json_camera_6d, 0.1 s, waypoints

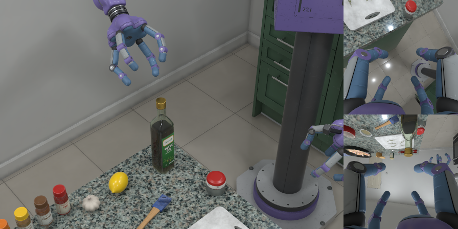R -80 -137 1619, 42 86 -28, 79 -50 -36, 110, tips 0 -68 179, 62 0 179, 0 62 179, -62 0 179. L 452 141 1632, -45 57 69, -72 -69 11, 109, tips 0 70 179, 59 0 179, 0 -59 179, -59 0 179. Camera 1360, -2 -75 -66
{"right": {"position": [-0.080, -0.137, 1.619], "rotation": [0.448, 0.069, 0.891, 0.787, -0.502, -0.357], "gripper": 0.110, "thumb": [0.000, -0.068, 0.179], "index": [0.062, 0.000, 0.179], "middle": [0.000, 0.062, 0.179], "ring": [-0.062, 0.000, 0.179]}, "left": {"position": [0.452, 0.141, 1.632], "rotation": [-0.532, 0.445, -0.721, -0.718, -0.688, 0.105], "gripper": 0.109, "thumb": [0.000, 0.070, 0.179], "index": [0.059, 0.000, 0.179], "middle": [0.000, -0.059, 0.179], "ring": [-0.059, 0.000, 0.179]}}

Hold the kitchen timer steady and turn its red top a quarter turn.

{"right": {"position": [-0.085, -0.135, 1.599], "rotation": [0.480, 0.185, 0.858, 0.770, -0.558, -0.310], "gripper": 0.100, "thumb": [0.000, -0.059, 0.179], "index": [0.059, 0.000, 0.179], "middle": [0.000, 0.059, 0.179], "ring": [-0.059, 0.000, 0.179]}, "left": {"position": [0.451, 0.144, 1.635], "rotation": [-0.525, 0.436, -0.731, -0.695, -0.716, 0.071], "gripper": 0.101, "thumb": [0.000, 0.062, 0.179], "index": [0.058, 0.000, 0.179], "middle": [0.000, -0.058, 0.179], "ring": [-0.058, 0.000, 0.179]}}
